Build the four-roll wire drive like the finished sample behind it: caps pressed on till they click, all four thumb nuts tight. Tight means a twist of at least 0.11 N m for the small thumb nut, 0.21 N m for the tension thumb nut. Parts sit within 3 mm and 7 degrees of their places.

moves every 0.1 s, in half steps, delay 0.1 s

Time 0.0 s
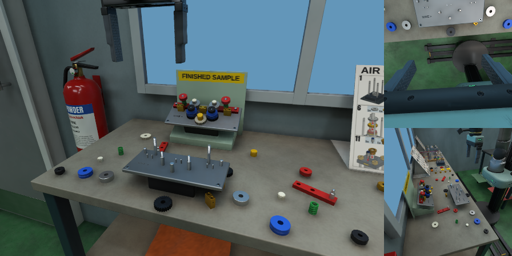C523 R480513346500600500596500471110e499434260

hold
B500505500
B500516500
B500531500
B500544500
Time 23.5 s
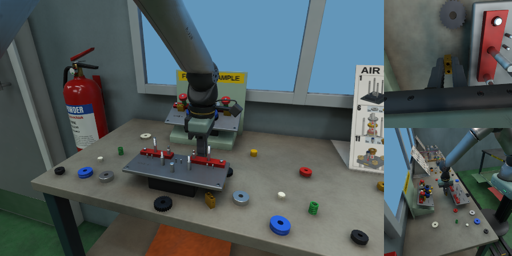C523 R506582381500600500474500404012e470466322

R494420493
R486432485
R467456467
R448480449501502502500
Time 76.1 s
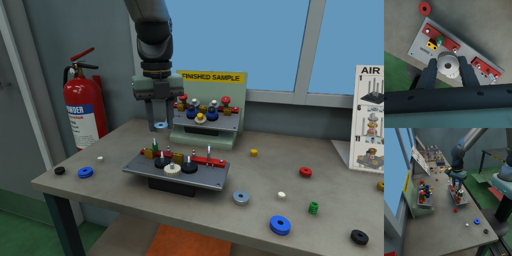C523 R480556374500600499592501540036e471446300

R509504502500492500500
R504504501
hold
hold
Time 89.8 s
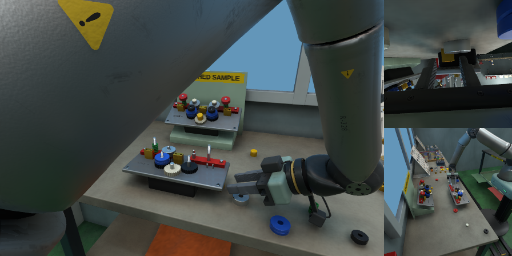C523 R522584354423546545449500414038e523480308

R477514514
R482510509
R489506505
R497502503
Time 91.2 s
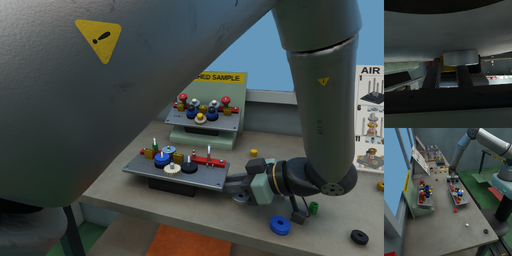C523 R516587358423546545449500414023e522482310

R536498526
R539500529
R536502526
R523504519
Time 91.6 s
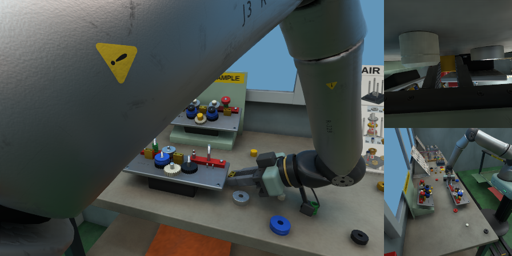C523 R524586364423546545449500414023e524486311

R513504511
R505502505
hold
hold
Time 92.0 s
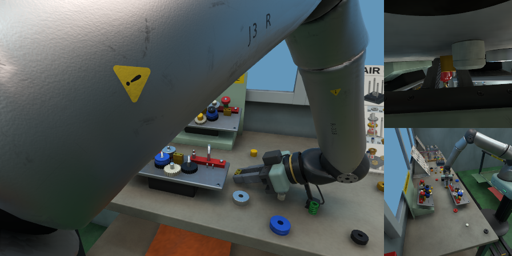C523 R527587366423545545449500414023e525489311

R500500500500500500515
R500500500500500500509
hold
hold
R500492500
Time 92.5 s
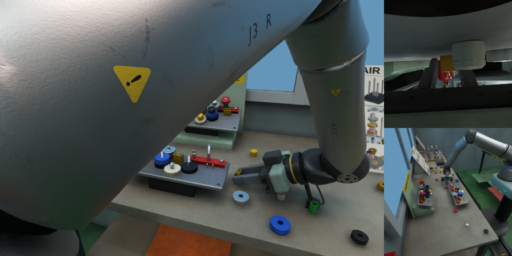C523 R528587366423545545449500414032e525489311

R500478500
R500462500497500497500
R500450500493500487500
R498456501485500473500
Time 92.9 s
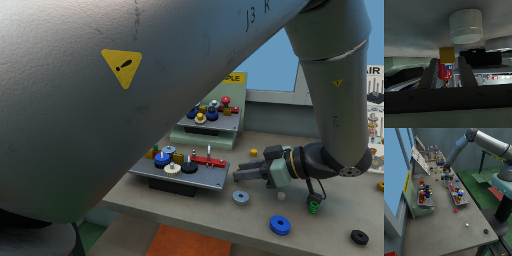C523 R528583366424547545449500414032e524485310

R498478501474498457500e419430513
R498494501468498446506e398434520
R500498500464500439500
R503498497461500438500
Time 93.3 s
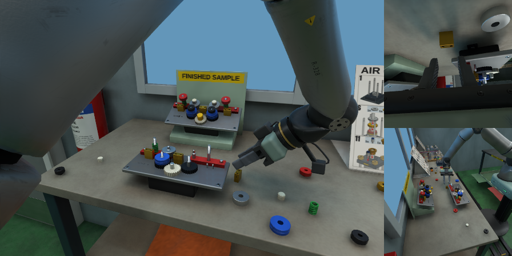C523 R527577366442574534450500414038e507469312

R505498497463498437500
R506498498467498444500
R504494499473500453500
R504496499481500466500
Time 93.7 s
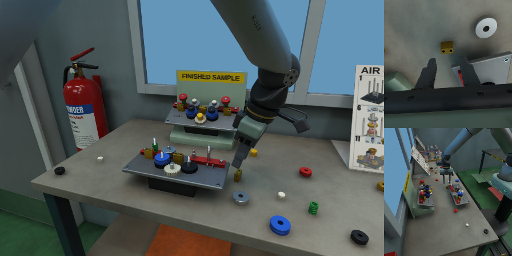C523 R528576366481598511450500413038e483462316

R502498499486500479500
R502500499493500487500
hold
hold
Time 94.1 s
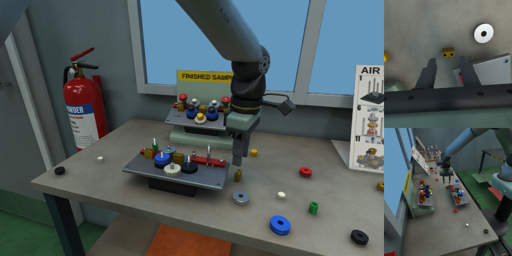C523 R529575366500600500450500414038e472463319

hold
hold
R500514500498500501500
R502530499
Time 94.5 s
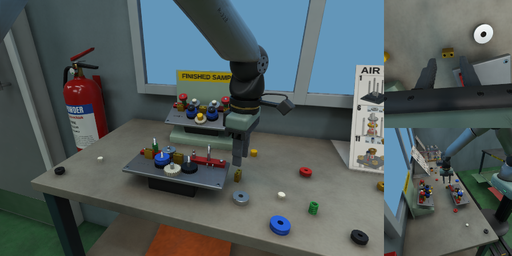C523 R529575366500600500450500414038e472463319

R502544499
R499546498
R500538500
R500524500
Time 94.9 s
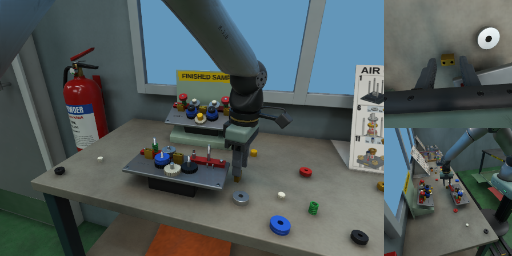C523 R529584365500600499450499414038e474467323

hold
R500502500
R500500500500500500481
R500500500
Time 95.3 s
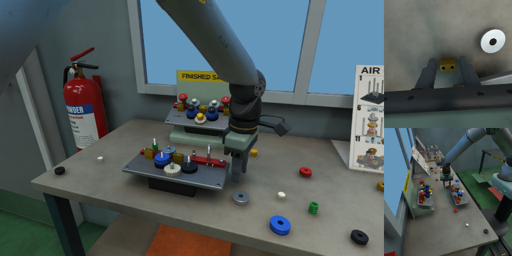C523 R529587365500600499450499414038e475469324

hold
hold
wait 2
R500484500
R500466500500496500500
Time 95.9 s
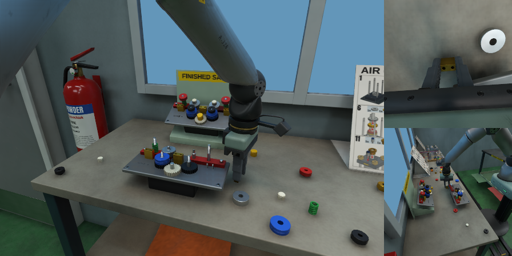C523 R529587365500600499450499414023e475469324

R494450500500484500500
R487440499500470500500
R480444495500450500500
R476458494498434501500
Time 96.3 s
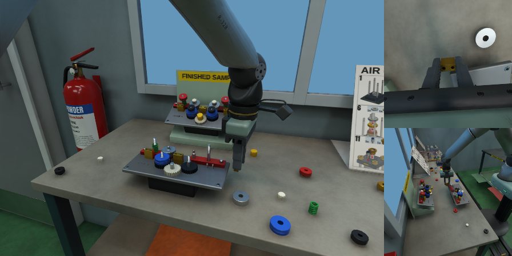C523 R527576365500600500461500408023e473462319

R474468494498428501500e495472472
R472470495501428502500
R472472495501428502500
R474472494500426500500
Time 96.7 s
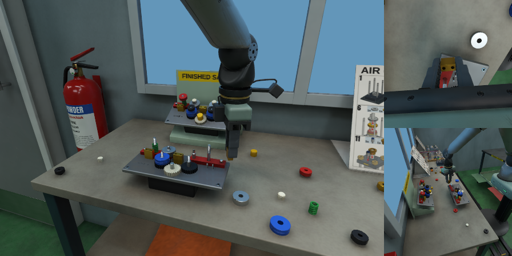C523 R522568364500600500513500401023e472455312

R472472495500426500500
R474472494500428500500
R476474494498428501500
R474476494498430501500
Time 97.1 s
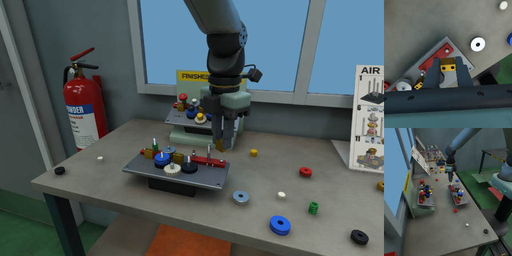C523 R516562363500600500565500424023e473449304

R476486496500440500500
R483498496500452500500
R487510497500466500500
R491518498500482500500
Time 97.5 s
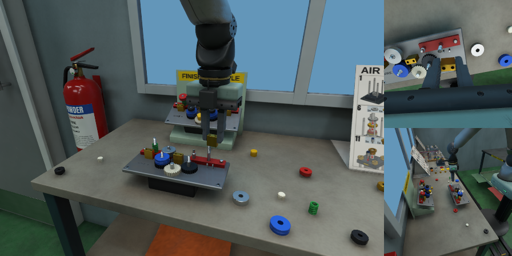C523 R511559362500600499592499462023e474446299

R498516499500492500500
R500510500
hold
hold
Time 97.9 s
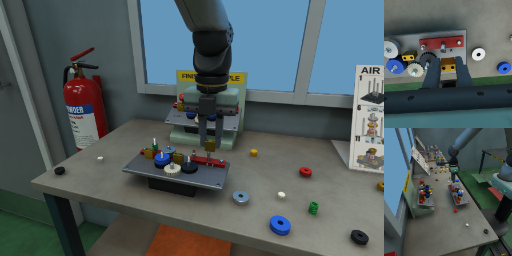C523 R510562361501600499596499470023e474447300

hold
R500510500
R500520500502500499500
R500532500
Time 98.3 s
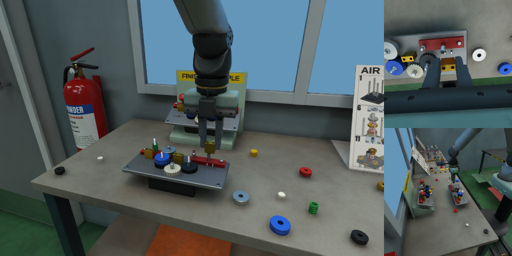C523 R510564361501600500595499470023e475447301

R500540500502502499500
R500538500
R500526500
R500520500
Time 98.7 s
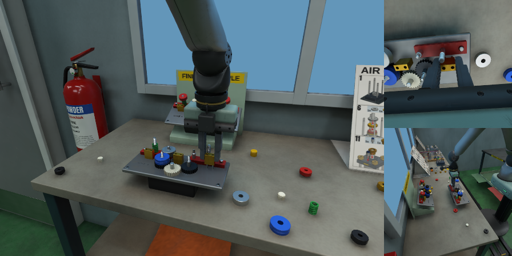C523 R510572361501600501595499469023e476450304

R500516500
R500508500
hold
hold
R500500500500500500515
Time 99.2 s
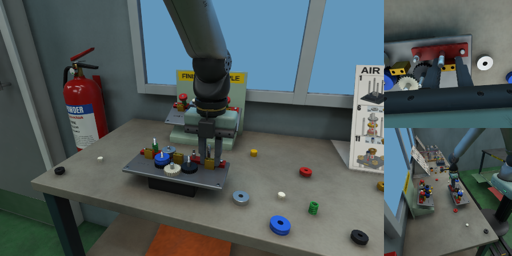C523 R510574361501600501595499469023e477451306

R500500500500500500507
hold
hold
R500492500
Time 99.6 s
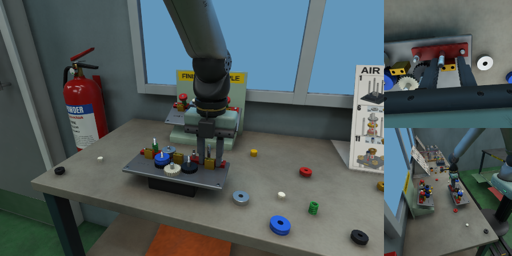C523 R510574361501600501595499469030e477451306

R500478500
R500458500
R502436499
R513436495
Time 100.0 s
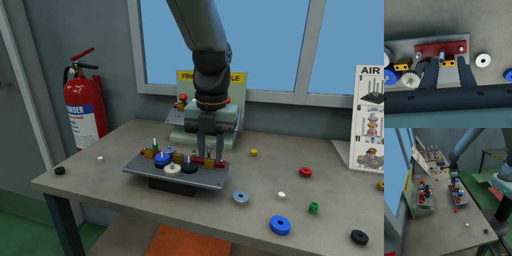C523 R510569361501600501595499469030e476449304

R531456486
R554488476
R574516466e530508505
R587534461500498500500e541516514
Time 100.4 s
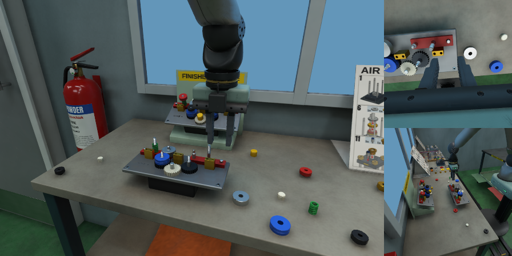C523 R516560358501600501595499469030e477446298

R590538458
R592538458
R592538458498500501500
R591536460
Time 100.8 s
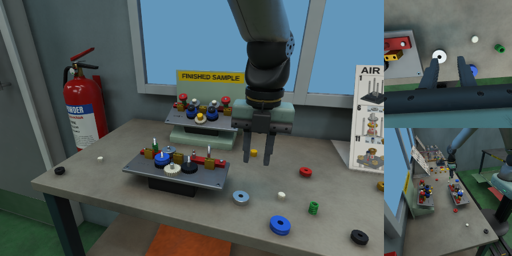C523 R536568349501600501595500470030e488450301

R585534461
R574530466
R561524472500500500500
R544518478
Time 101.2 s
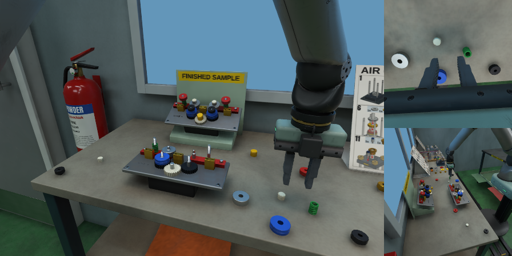C523 R555575341500600500595500470030e501456302

R528512487
R515506494
hold
hold
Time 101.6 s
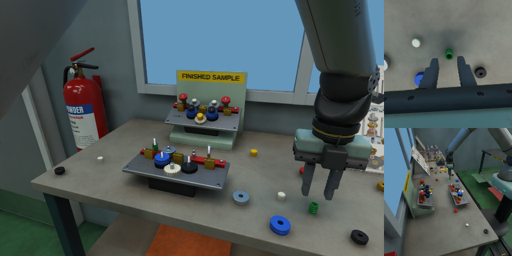C523 R562578338500600500596500470030e506459302

hold
R500510500
R501524498
R501534498
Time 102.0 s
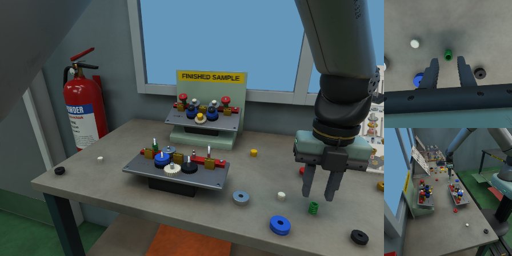C523 R562580338500600500596500470030e506459302

R500538500
R500530500
R500518500
R500508500
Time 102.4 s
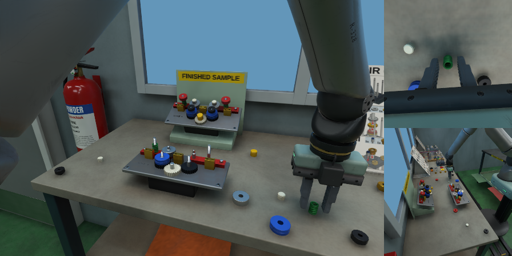C523 R562587337500600500596500470030e509463304

hold
hold
R500500500500498500481
hold
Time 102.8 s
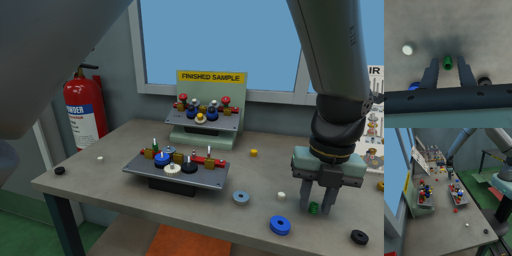C523 R562588337500600500596500471026e509463305

hold
hold
R500500500500500500496
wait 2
R495486503
R487472507
R467456517
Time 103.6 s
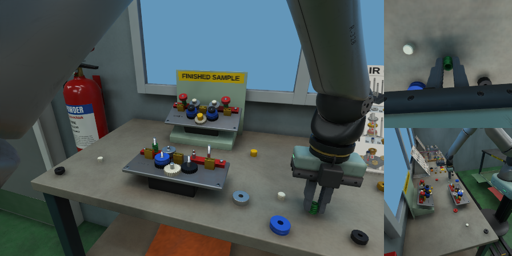C523 R562587338500600500596500471014e509463304

R445448529
R427446537
R420450541e434468499
R418452544
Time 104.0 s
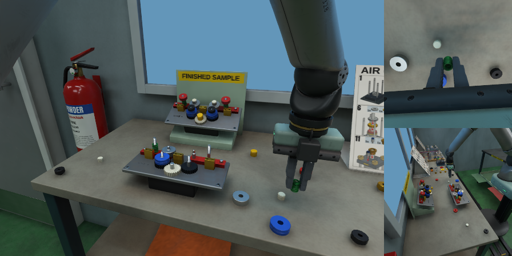C523 R551576344500600500596500471014e499455303

R418452544500502500500
R418452544
R418452544
R420454543
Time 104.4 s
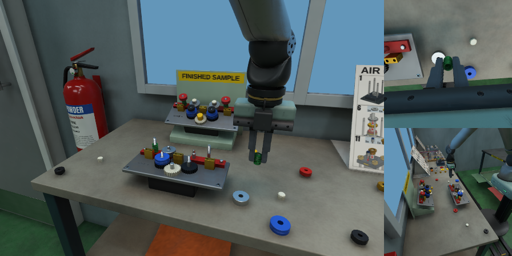C523 R533565353501600500595499470014e485449301

R424456540
R433462536
R444472531
R458486523
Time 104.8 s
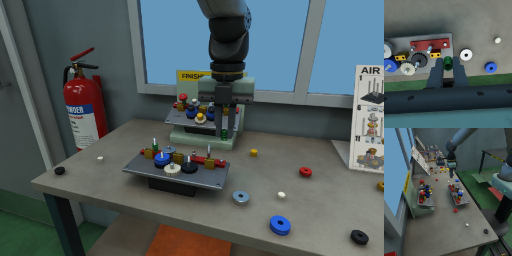C523 R516555362501600500596499470014e476446298

R472496513
R487502507
R495506503
hold
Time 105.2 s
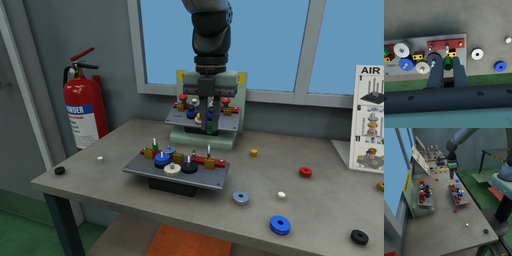C523 R509554365500600500595500470014e473445299

hold
hold
R501514502
R501528502
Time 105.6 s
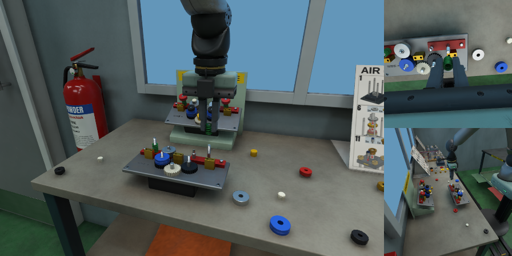C523 R509554366500600500596500470014e473446299

R502536501499500502500
R502538499
R500536500
R500534500
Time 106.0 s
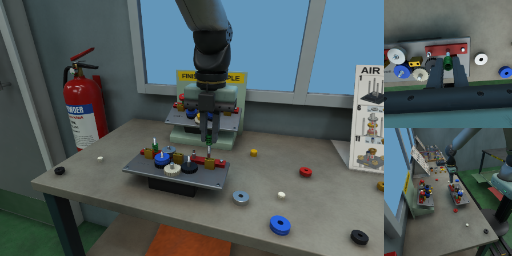C523 R509563366499600499596501470014e475448303

R500534500
R500536500
R500532500
R500524500
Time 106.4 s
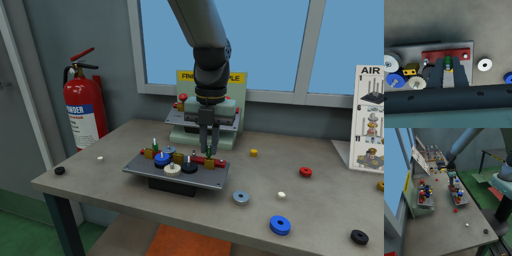C523 R509570366499600499596500470014e476451307

R499512498
R500502500
R500500500
hold
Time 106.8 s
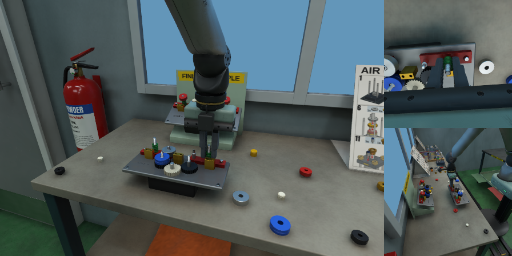C523 R509573366499600499596501470014e476453308

R500500500500500500514
R500500500500500500508
R500498500
R500486500
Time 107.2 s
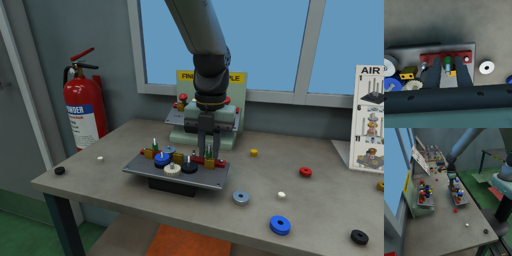C523 R509573366499600499596500470022e476453308

R501470502
R500450500
R501440498500504500500
R510450489500518500500
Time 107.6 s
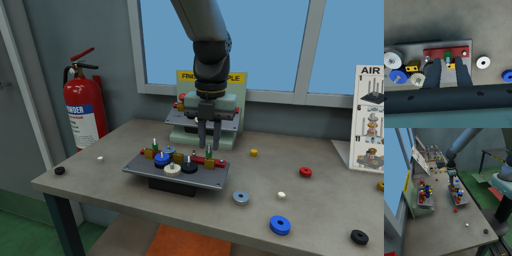C523 R509564366499600500595501470022e475450305

R519472478500532500529
R529500468500548500500
R535522460500562500500e495502505
R538534457498570501500e497508513
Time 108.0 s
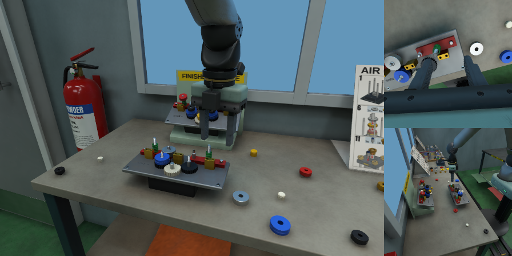C523 R514560360499600500582501443051e475447300

R540538455498570499500
R540542455499566498500
R533544460500560500500
R527544470500546500500
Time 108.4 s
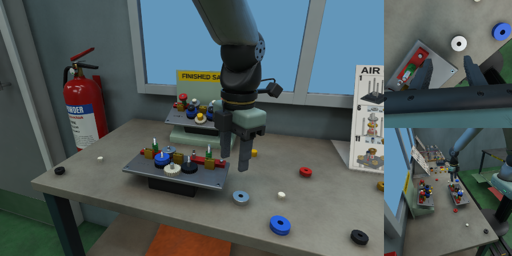C523 R523569351500600500543500410051e475449303

R519544478500532500500
R512532489500518500500
R503520495
R500510500
